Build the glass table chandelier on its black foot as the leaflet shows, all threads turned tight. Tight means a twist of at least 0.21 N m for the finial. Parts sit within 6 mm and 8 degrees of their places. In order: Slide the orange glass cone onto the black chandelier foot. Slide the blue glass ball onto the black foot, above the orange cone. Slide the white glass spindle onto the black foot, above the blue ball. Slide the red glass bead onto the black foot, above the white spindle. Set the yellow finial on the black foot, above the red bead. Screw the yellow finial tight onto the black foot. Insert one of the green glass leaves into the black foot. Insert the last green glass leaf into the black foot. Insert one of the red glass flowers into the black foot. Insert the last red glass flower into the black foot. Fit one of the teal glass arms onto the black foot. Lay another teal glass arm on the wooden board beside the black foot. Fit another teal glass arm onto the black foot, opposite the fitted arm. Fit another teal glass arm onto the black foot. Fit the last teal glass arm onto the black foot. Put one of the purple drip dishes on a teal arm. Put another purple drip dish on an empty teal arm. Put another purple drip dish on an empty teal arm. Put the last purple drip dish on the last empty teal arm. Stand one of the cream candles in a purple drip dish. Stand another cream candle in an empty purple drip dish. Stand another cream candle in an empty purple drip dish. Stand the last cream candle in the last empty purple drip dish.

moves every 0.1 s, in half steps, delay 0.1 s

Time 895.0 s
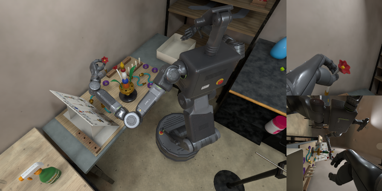C553 R576699548409540486496458409023t515528625i524565625m506565625r490541565l479539559e657689514 L426671448545529585569549447002t515462624i523445625m506444625r490457556l478458551e480695349

L564444417e556516465
L580462428500504500500e568528469
L593482439500506498500e576528470
L603504451500508498500e583542482
L604524461500508498500e590556497
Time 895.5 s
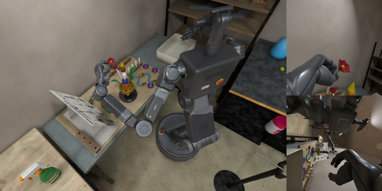C553 R576698548409540486496458409023t515528625i524565625m506565625r490541565l479539559e657689514 L448662428547529583567549445002t515461624i523445625m506444625r490457556l478458551e498701340

L593546475500508500500
L581568488500508500500
L558588503
L537600512
L521594513
